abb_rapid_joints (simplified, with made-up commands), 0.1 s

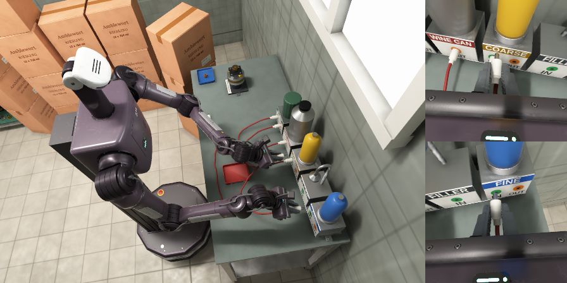R joints 17 9 7 95 -17 -68 -162, 659 -307 133, 68 -8 -73, -11 -99 0, 16. L joints 48 0 -70 71 22 -75 -126, 656 -74 139, 78 11 -61, 13 -99 0, 16. Torso joints 809. Base. Camera 429 -625 1198, -4 54 -84, 98 -13 -13
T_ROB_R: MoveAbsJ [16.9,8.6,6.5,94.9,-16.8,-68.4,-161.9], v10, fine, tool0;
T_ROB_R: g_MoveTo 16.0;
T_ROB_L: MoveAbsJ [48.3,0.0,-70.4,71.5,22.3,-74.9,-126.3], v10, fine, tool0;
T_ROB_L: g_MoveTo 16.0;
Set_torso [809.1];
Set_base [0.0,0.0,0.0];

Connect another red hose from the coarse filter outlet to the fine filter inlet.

T_ROB_R: MoveAbsJ [18.7,10.4,8.3,88.7,-25.3,-63.1,-158.9], v300, fine, tool0;
T_ROB_R: g_MoveTo 0.3;
T_ROB_L: MoveAbsJ [47.4,-5.2,-68.4,62.3,18.6,-66.6,-126.3], v400, fine, tool0;
T_ROB_L: g_MoveTo 0.4;
